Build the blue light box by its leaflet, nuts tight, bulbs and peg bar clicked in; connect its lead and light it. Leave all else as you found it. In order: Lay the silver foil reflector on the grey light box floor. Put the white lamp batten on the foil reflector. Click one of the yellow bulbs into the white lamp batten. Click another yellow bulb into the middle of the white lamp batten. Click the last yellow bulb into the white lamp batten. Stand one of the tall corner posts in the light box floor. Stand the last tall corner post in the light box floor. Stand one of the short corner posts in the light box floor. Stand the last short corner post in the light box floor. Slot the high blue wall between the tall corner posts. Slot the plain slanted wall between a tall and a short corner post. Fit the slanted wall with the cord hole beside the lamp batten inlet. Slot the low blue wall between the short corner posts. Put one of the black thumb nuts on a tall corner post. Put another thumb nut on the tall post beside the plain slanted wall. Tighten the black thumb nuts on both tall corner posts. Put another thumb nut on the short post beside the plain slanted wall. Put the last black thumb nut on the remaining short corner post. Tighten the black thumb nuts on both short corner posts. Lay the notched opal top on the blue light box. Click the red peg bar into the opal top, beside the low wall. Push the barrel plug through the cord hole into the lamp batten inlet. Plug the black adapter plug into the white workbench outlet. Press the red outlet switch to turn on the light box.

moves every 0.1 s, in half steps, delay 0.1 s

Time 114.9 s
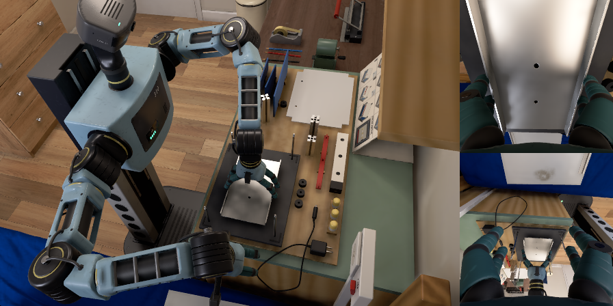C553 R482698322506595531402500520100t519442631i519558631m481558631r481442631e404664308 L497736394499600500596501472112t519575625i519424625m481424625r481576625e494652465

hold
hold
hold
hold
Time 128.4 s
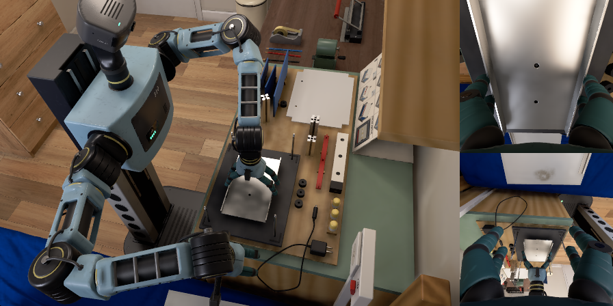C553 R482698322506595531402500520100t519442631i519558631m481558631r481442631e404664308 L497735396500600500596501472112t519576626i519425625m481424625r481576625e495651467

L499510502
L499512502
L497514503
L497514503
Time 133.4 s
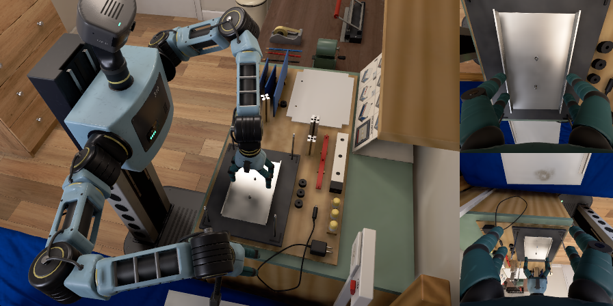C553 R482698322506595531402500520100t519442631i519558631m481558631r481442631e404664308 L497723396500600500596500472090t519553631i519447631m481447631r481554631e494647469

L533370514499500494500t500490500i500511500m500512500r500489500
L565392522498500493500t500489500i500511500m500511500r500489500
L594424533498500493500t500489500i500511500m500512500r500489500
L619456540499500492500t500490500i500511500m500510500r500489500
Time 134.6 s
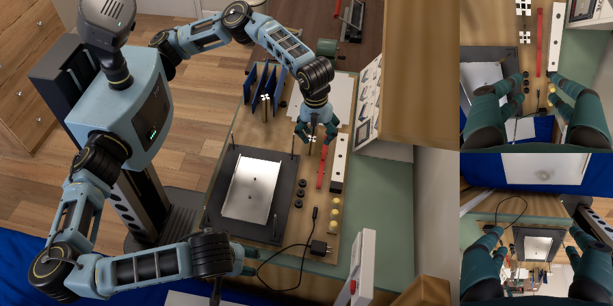C553 R482698323506595531402500520100t519442631i519558631m481558631r481442631e404664308 L551699412513599496595486472042t519530631i519471631m481471631r481529631e496649475

L614554541497500487500
L586588531497500487500
L555612521
L527620511
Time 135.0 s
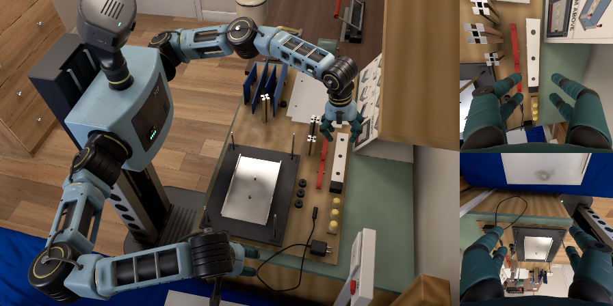C553 R482698322506595531402500520100t519442631i519558631m481558631r481442631e404664308 L566709417517598495594482472044t519530631i519470631m481470631r481530631e498656471

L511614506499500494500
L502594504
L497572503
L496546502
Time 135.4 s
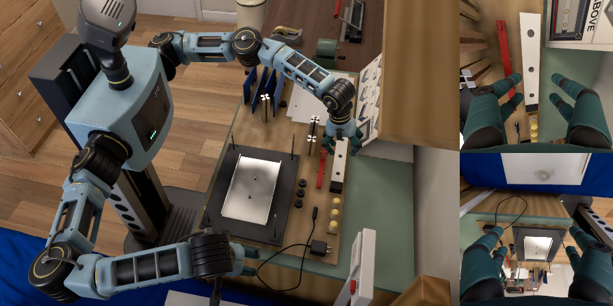C553 R482698322506595531402500520100t519442631i519558631m481558631r481442631e404664308 L568727418520598495594480472044t519530631i519470631m481470631r481530631e500665472

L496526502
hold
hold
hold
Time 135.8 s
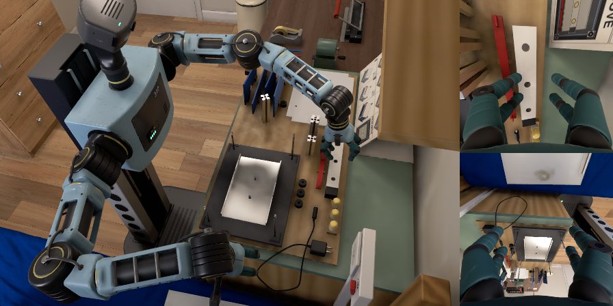C553 R482698322506595531402500520100t519442631i519558631m481558631r481442631e404664308 L568731418520598495594479472044t519530631i519470631m481470631r481530631e500667472

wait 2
L487514500502500507500
L476528498503500513500
L477538497503500513500
L484536500501500508500
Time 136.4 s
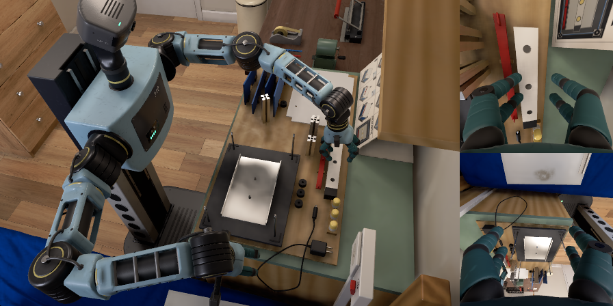C553 R482698323506595531402500520100t519442631i519558631m481558631r481442631e404664308 L567733417517598495594482472044t519530631i519470631m481470631r481530631e500669471

L492524501
hold
hold
hold
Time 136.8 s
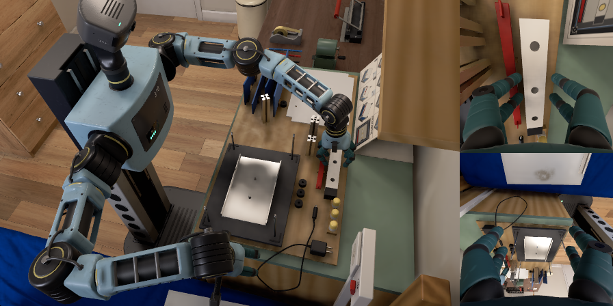C553 R482698322506595531402500520100t519442631i519558631m481558631r481442631e404664308 L565738417513599496595486472044t519530631i519470631m481470631r481530631e500672469

hold
L500500503
L503502503
L506504502
L506506499
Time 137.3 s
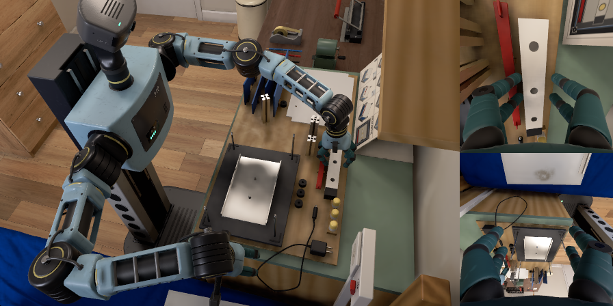C553 R482698322506595531402500520100t519442631i519558631m481558631r481442631e404664308 L566738417513599496595486472044t519530631i519470631m481470631r481530631e499673468

L506508499
L504508501
L503508503
L500510503
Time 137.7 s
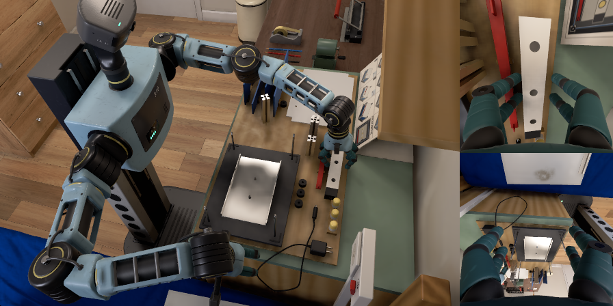C553 R482698322506595531402500520100t519442631i519558631m481558631r481442631e404664308 L567740416513599496595486472044t519530631i519470631m481470631r481530631e498675465

hold
hold
hold
Lm500501499
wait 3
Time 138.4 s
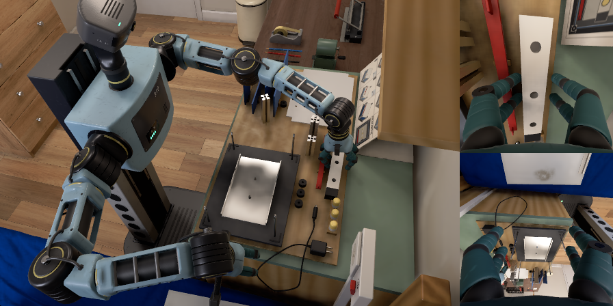C553 R482698322506595531402500520100t519442631i519558631m481558631r481442631e404664308 L567741416514599496595486472044t519530631i519470631m481470631r481530631e498676463

Lm500501500
L495498503
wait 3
L496498505
hold
hold
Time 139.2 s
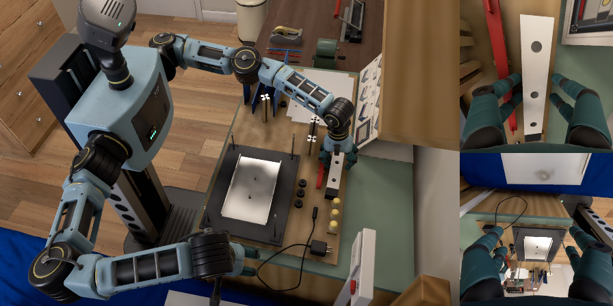C553 R482698322506595531402500520100t519442631i519558631m481558631r481442631e404664308 L567741416514599496595486472044t519530631i519470631m481470631r481530631e498676464

Lt500488500i500512500m500511501r500488500
hold
Lt500499499i500503499m500502499r500497499
Lt500494497i500512495m500512495r500490496
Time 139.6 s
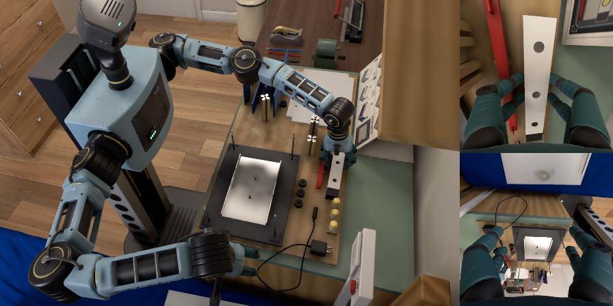C553 R482698322506595531402500520100t519442631i519558631m481558631r481442631e404664308 L567741416514599496595486472033t519524632i519475632m481474632r481524632e498676464

Lt500485494i500525489m500525489r500477490
Lt500479491i500532485m500532485r500469485
Lt500480492i500530486m500531486r500470486
L495496503500500500500
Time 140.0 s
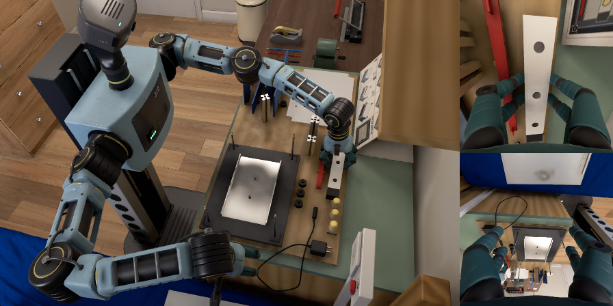C553 R482698322506595531402500520100t519442631i519558631m481558631r481442631e404664308 L567741416513599496595486472030t519523630i519477630m481476630r481522630e498676464

hold
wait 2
L497468503
L497436503
L497400503
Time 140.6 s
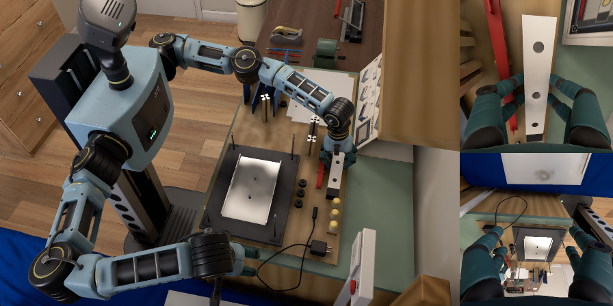C553 R482698322506595531402500520100t519442631i519558631m481558631r481442631e404664308 L567740416513599496595486472030t519523630i519477630m481476630r481522630e498675464

L495378503
L492366504
L487362503
L468368498
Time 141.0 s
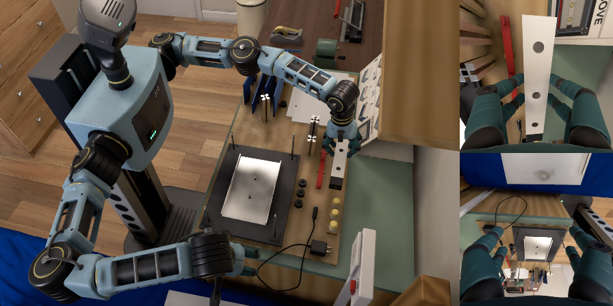C553 R482698322506595531402500520100t519442631i519558631m481558631r481442631e404664308 L567719416514599496595486472030t519523630i519477630m481476630r481522630e497664465

L446380490500500503500e489426520
L416408483e493420546
L391438476502498504500
L372466473
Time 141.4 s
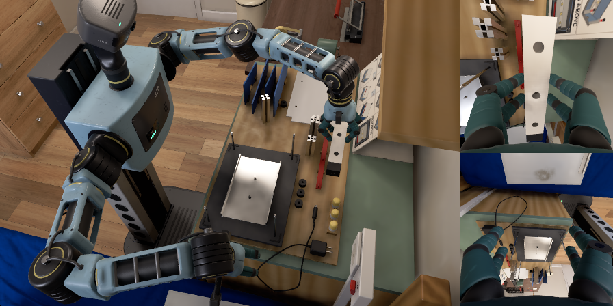C553 R482698322506595531402500520100t519442631i519558631m481558631r481442631e404664308 L558701414513599496595486472030t519523630i519477630m481476630r481522630e496651472

L366484471
L363494468501500506500
L363498468
L362500467501498506500
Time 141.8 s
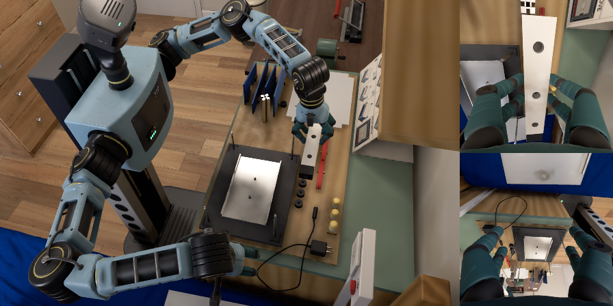C553 R482698322506595531402500520100t519442631i519558631m481558631r481442631e404664308 L540698409513599497595487473030t519523630i519477630m481476630r481522630e495644478

L363500468501498506500
L363502468e482470490
L366510468e481474482
L375534470501500506500e486486476
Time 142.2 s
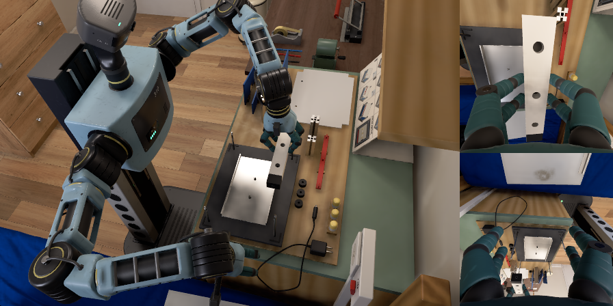C553 R482698322506595531402500520100t519442631i519558631m481558631r481442631e404664308 L518698403511599498596489473030t519523630i519477630m481476630r481522630e492639479

L392560474e494502472
L424590482e506518471
L454610491499498504500e513532472
L478610498e516538477
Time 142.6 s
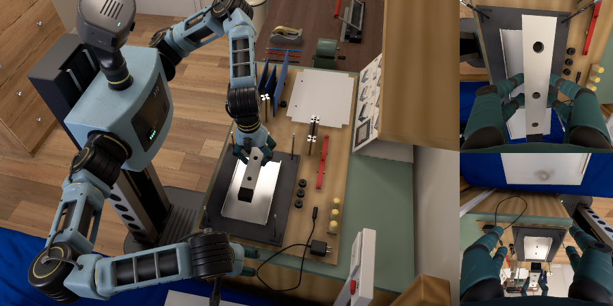C553 R482698322506595531402500520100t519442631i519558631m481558631r481442631e404664308 L500706399510599499596490473030t519523630i519477630m481476630r481522630e490638475

L490600502e516538480
L495576503
L495556503
L497532503
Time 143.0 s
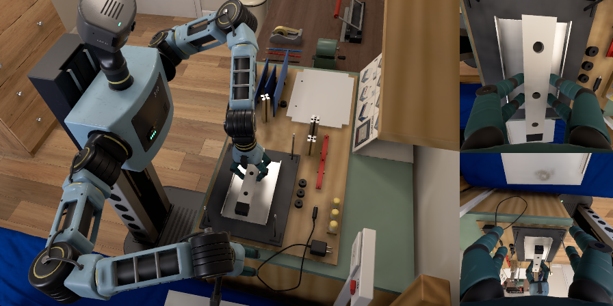C553 R482698322506595531402500520100t519442631i519558631m481558631r481442631e404664308 L497725398508600499596492474030t519523630i519477630m481476630r481522630e493644471

L497516503
hold
hold
hold
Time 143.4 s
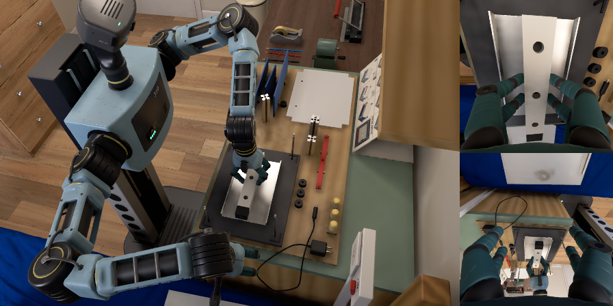C553 R482698322506595531402500520100t519442631i519558631m481558631r481442631e404664308 L497728398508600498596491474030t519523630i519477630m481476630r481522630e493645470

hold
hold
hold
L500498503t500482494
L502498501
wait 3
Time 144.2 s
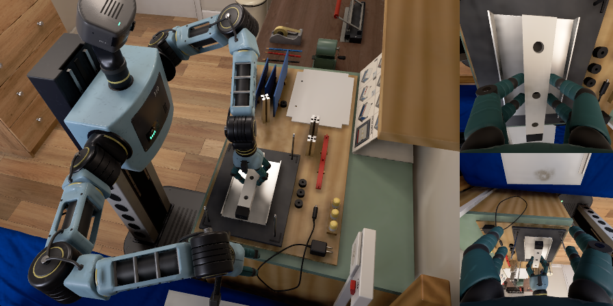C553 R482698322506595531402500520100t519442631i519558631m481558631r481442631e404664308 L497728398508600498596492474030t519523630i519477630m481476630r481522630e493645470

L499512502
L500524503497500500500
L500530503
L500526503
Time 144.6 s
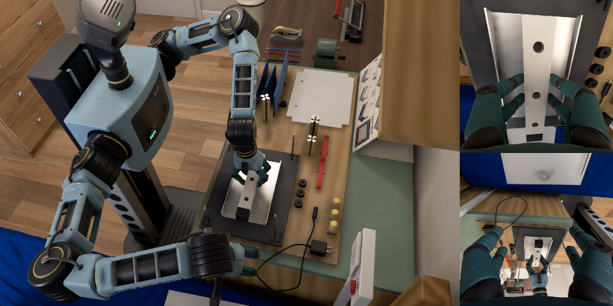C553 R482698322506595531402500520100t519442631i519558631m481558631r481442631e404664308 L497731398508600498596492474030t519523630i519477630m481476630r481522630e494647470

L499516502
hold
hold
hold
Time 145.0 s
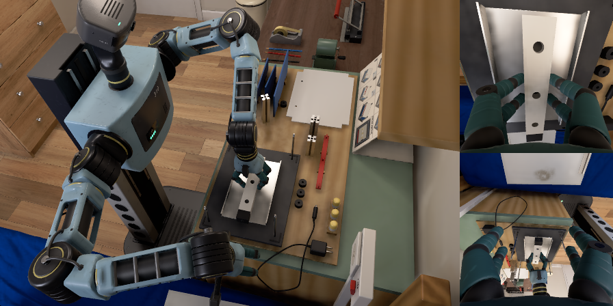C553 R482698322506595531402500520100t519442631i519558631m481558631r481442631e404664308 L498734398508600497596491474030t519523630i519477630m481476630r481522630e494648470

hold
L497502503
L499506504
L499510504
L499510502
L499510502
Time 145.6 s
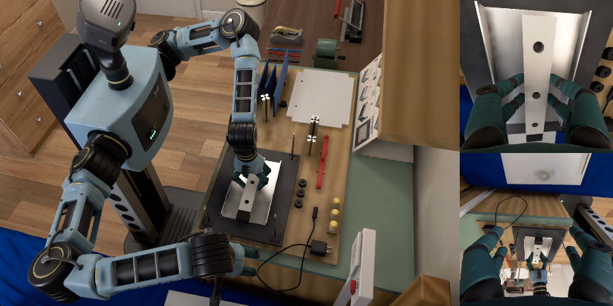C553 R482698322506595531402500520100t519442631i519558631m481558631r481442631e404664308 L497735398508600497596492474030t519523630i519477630m481476630r481522630e494648469

L499510502
L499510502
L500510503
hold
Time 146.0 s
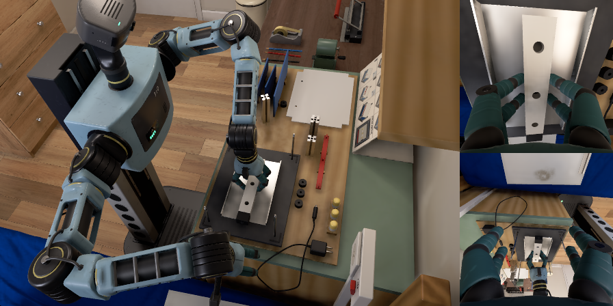C553 R482698322506595531402500520100t519442631i519558631m481558631r481442631e404664308 L497737398508600497596491474030t519523630i519477630m481476630r481522630e495649469

L499498502i500531485
hold
hold
hold
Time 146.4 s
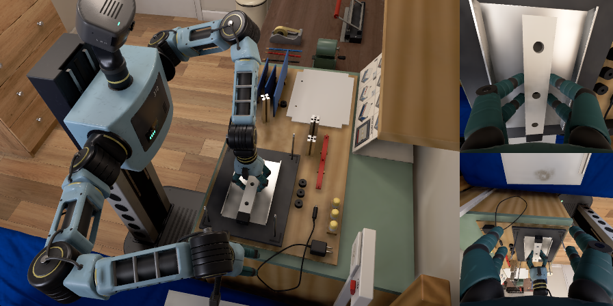C553 R482698322506595531402500520100t519442631i519558631m481558631r481442631e404664308 L497737398508600497596491474030t519523630i519477630m481476630r481522630e495649469

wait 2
L500500503t500487496i500523491m500523491r500479492
Lt500496499i500507498m500507498r500494498
Lt500501500i500499500m500499500r500501500
Lt500503500i500497500m500497500r500503500
Lt500505500i500494500m500495500r500506500
Lt500509501i500492500m500493500r500510501
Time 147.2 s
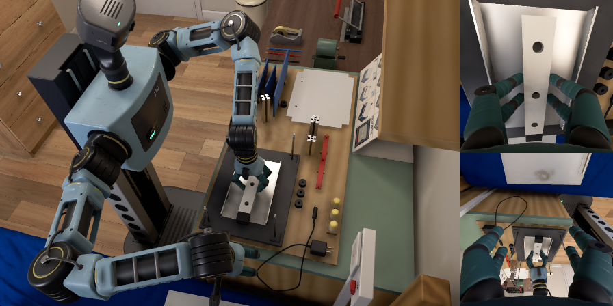C553 R482698322506595531402500520100t519442631i519558631m481558631r481442631e404664308 L498737398508600497596491474035t519525630i519474631m481473630r481524630e495649469

L497498503t500506501m500495500r500508500
L497498503i500497501r500505501
Li500499500
hold
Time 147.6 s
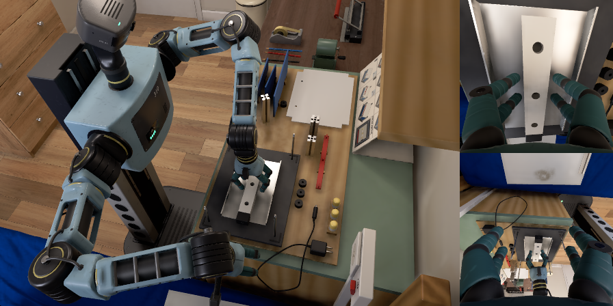C553 R482698322506595531402500520100t519442631i519558631m481558631r481442631e404664308 L497737398508600497596491474049t519532631i519467631m481467630r481533631e495649469

Lm500500501
hold
Lt500501500
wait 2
Ri500501500m500501500r500499500
Rt500497500i500503500m500503500r500497500
Rt500495500i500506500m500506500r500494500
Rt500494500i500507500m500507500r500493500
Rt500495500
hold
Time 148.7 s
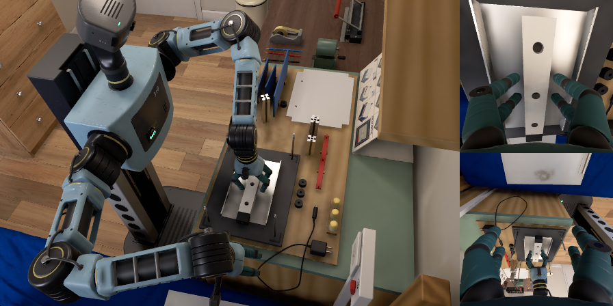C553 R482698322506595531402500520112t519436631i519564631m481565631r481435631e404664308 L497737398508600497596491474050t519533631i519467631m481467631r481533631e495649469

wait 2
R499494504t500501500i500499500m500499500r500501500 L499494504t500501501i500498501m500498500r500501500
R505472507t500512500i500487500m500487500r500513500 L499470507t500513501i500486501m500486500r500513500
R517450517 L505446517t500524500i500475500m500475500r500525500
R547458538500506500500t500511500i500488500m500488500r500512500 L516432547496502502500
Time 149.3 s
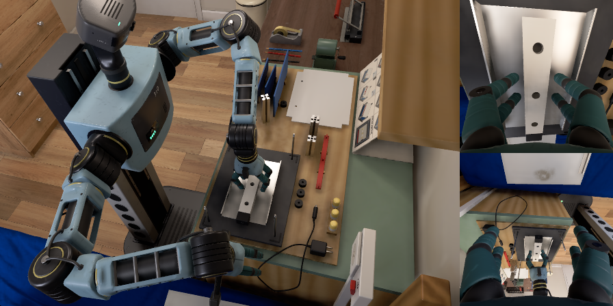C553 R482697323506595531402500520109t519438632i519563631m481563631r481437631e405663308 L498736398508600497596491474057t519537632i519464632m481464632r481536631e495649469

R576484562501510498500t500510500i500489500m500489500r500511500 L530436581493504502500t500512499
R599508578503514500500t500511500i500488500m500488500r500512500 L539442607491504505500
R608520586504518498500t500510500i500488500m500488500r500512500 L542448619489504507500
R610524587504522498500t500510500i500489500m500489500r500511500 L542450622488504508500
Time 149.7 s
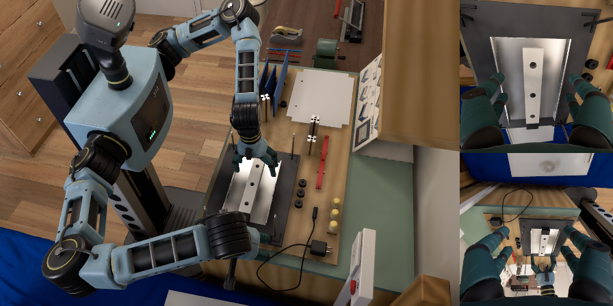C553 R493693330507595532403499524078t519453632i519547631m481547631r481453631e415659310 L502725408507600494596491473099t519557631i519443631m481443632r481557632e495644484

R608524586503524497500t500511500i500488500m500488500r500512500e589482539 L542452622488504508500
R608524586504526495500t500511500i500488500m500488500r500512500e590484545 L542452622487506510500
R608524586504526495500t500512500i500488500m500488500r500512500 L544452623487506510500
R609524584504528495500t500505499i500493499m500493499r500507499 L545452625487506510500
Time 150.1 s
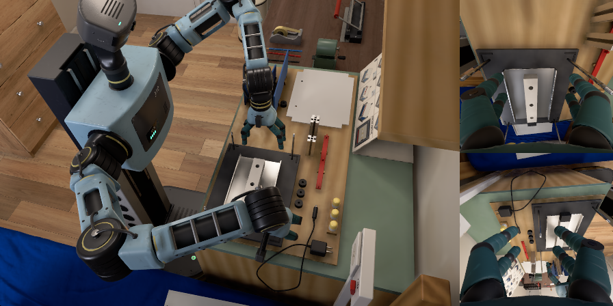C553 R511697344511594532407499536051t519466632i519533631m481533631r481467631e430656316 L509717428503599486596493471100t519558631i519442631m481442631r481558631e493645509

R609524584504528495500t500518495i500474492m500474492r500526492 L545452625487506510500e449534610
R609524584504528495500t500507498i500491498m500491498r500509498 L544452623487506510500
R609524584505528494500t500517495i500476491m500476491r500524491 L542452622487506510500
R609524584504528493500t500494502i500510503m500509503r500491503 L544452621487504510500
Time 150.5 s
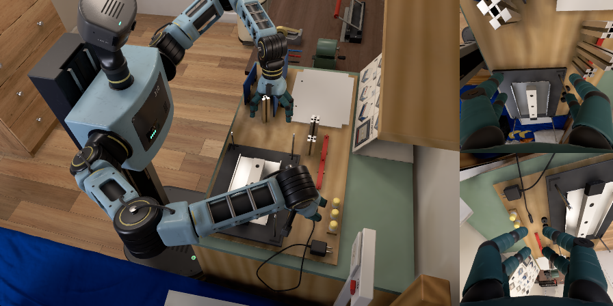C553 R530701358517593532413498549017t519482629i519515628m481515628r481485628e445656326 L516709448497597477595496468100t519558631i519442631m481442631r481558631e484651529

R609526584504528493500i500512504m500512504r500488504 L544452621490504510500
R608532583502528494500 L544454621491504508500
R602542578502526494500 L542456617492504506500
R582566564502522494500 L536460604493504505500
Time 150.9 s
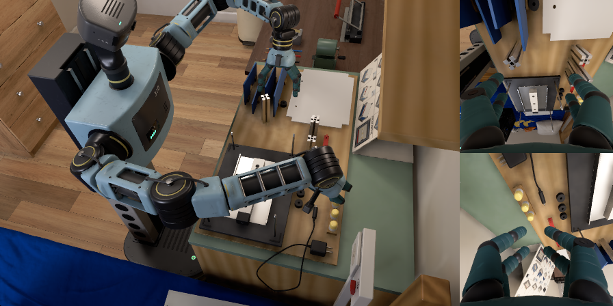C553 R548705371523592531421499562028t519477631i519521631m481521631r481479631e459659343 L524701467491595470594498466100t519558631i519442631m481442631r481558631e477657540

R560590546502520494500 L530468586496502505500e490504510
R534602525501516496500 L519490559497502503500e493500505
R514598509501512496500 L510510532
R503580500 L503516513
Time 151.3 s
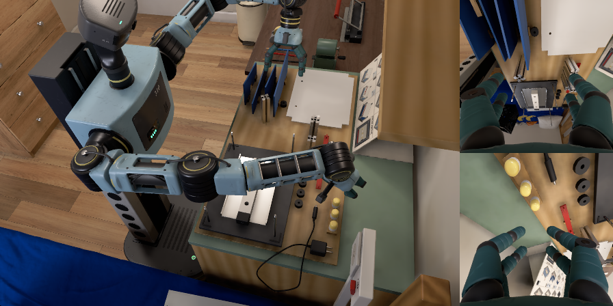C553 R560718381528591530429499570032t519476631i519524631m481524631r481476631e468668361 L530696483488593466594499465100t519558631i519442631m481442631r481558631e473659543

R497560497500504497500
R496536499
R496518499
hold
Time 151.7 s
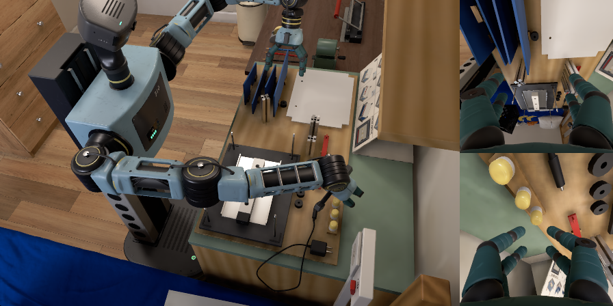C553 R561729381530591529431499572032t519476631i519524631m481524631r481476631e468674360 L530698484488593466593500464100t519558631i519442631m481442631r481558631e473660543

hold
hold
hold
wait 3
R491498498 L495498496
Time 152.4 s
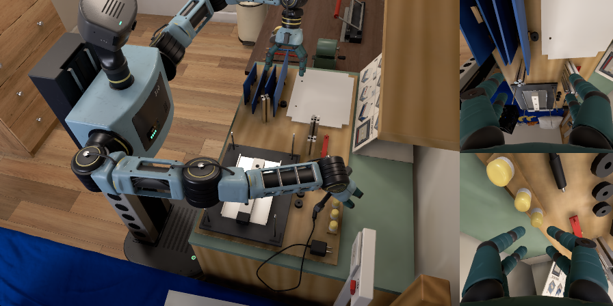C553 R561730381530591529431500573032t519476631i519524631m481524631r481476631e468674360 L530698485488593466593500464100t519558631i519442631m481442631r481558631e473660543

R490498497
hold
L497498497
R496498499
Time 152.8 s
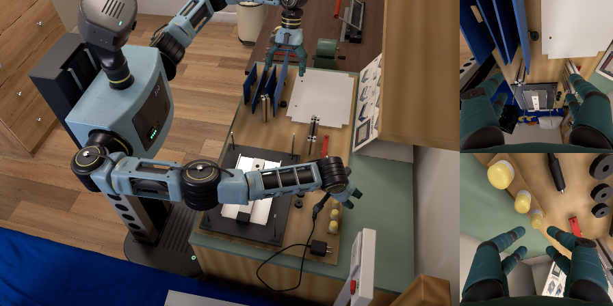C553 R561730381530591529431500573032t519476631i519524631m481524631r481476631e467674358 L530698484488593466593500464100t519558631i519442631m481442631r481558631e473660543

hold
hold
R496514502
R497528503
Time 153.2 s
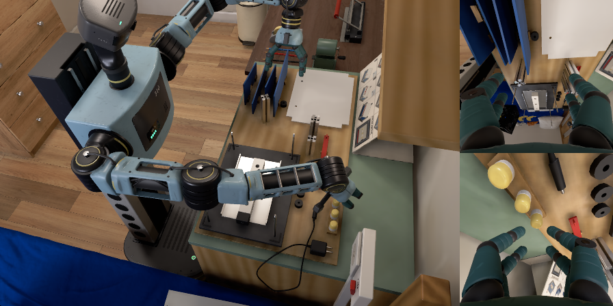C553 R561730381530591529431500573032t519476631i519524631m481524631r481476631e467674359 L530698484488593466593500464100t519558631i519442631m481442631r481558631e473660543

R497534503
R497530500
R496520499
hold
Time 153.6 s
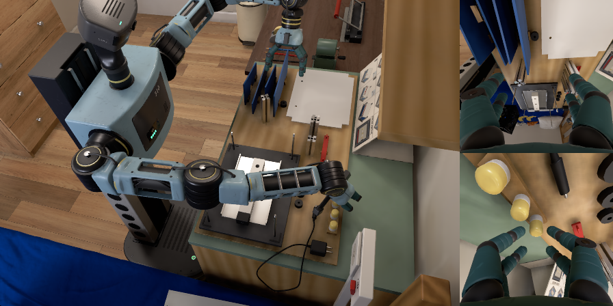C553 R561736381530591529431500573032t519476631i519524631m481524631r481476631e468677361 L530698484488593466593500464100t519558631i519442631m481442631r481558631e473660543

hold
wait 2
Rt500504500i500495500m500495500r500505500
hold
Rt500504500i500495500m500495500r500505500
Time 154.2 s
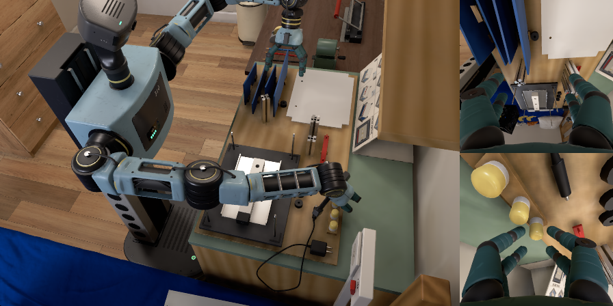C553 R561736381530591529431500573030t519477631i519523631m481523631r481477631e468677361 L530698484488593466593500464100t519558631i519442631m481442631r481558631e473660543

Rt500504500i500495500m500495500r500505500
Rt500504500i500495500m500495500r500505500
Rt500504500i500495500m500495500r500505500
Rt500502500i500499500m500495500r500505500
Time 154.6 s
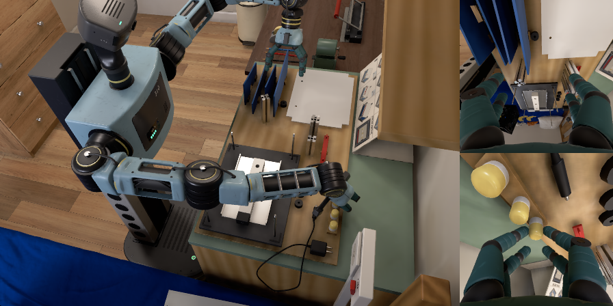C553 R561736381530591529431500573018t519482631i519517631m481516631r481484631e468677361 L530698484488593466593500464100t519558631i519442631m481442631r481558631e473660543

Rt500499500m500495500r500505500
Rm500495500r500505500
Rm500495500r500505500
Rm500495500r500505500
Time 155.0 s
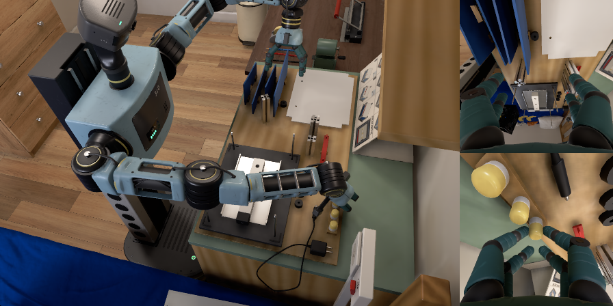C553 R561736381530591529431500573019t519482631i519517632m481511631r481489631e468677361 L530698484488593466593500464100t519558631i519442631m481442631r481558631e473660543

Rm500495500r500505500
Rt500503499i500494498m500496498r500504498
Rt500508498i500487496m500490495r500510495
Rt500512496i500482492m500485491r500515491
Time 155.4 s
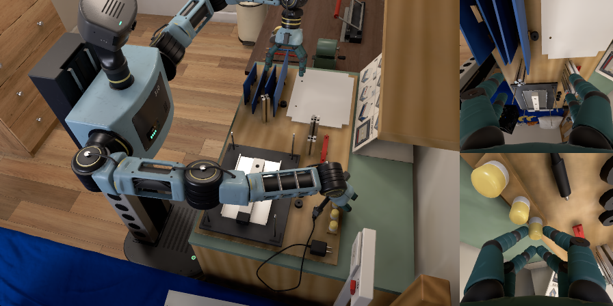C553 R561736381530591529431500573018t519482631i519516631m481507631r481493631e468677361 L530698484488593466593500464100t519558631i519442631m481442631r481558631e473660543

Ri500483492m500485491r500515491
Rt500512496i500482492m500484492r500516492
Rm500485492
Rr500515492
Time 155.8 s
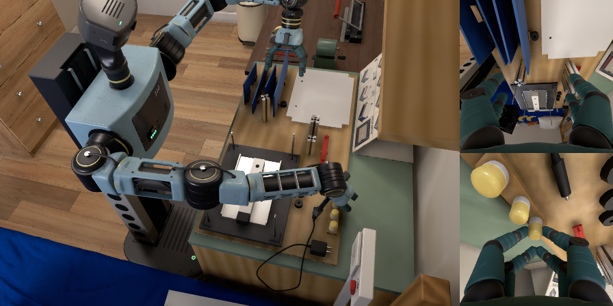C553 R561736381530591529431500573014t519483631i519514631m481505630r481495630e468677361 L530698484488593466593500464100t519558631i519442631m481442631r481558631e473660543

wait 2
R490470502
R482446506
R457440524
R425454545e466432413
